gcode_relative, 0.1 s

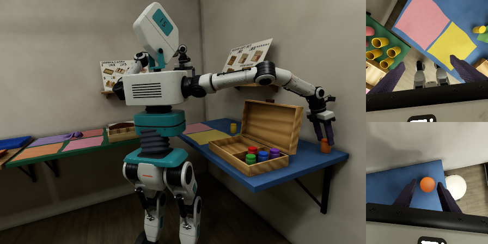R 214 -847 863, 12 -28 -95, -92 -40 0, 59. L 441 -17 1162, 0 0 -100, 0 -100 0, 128. Base. Camera -890 -520 1234, 90 37 -23, 36 -93 -8

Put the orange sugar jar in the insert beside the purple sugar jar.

G4 P0
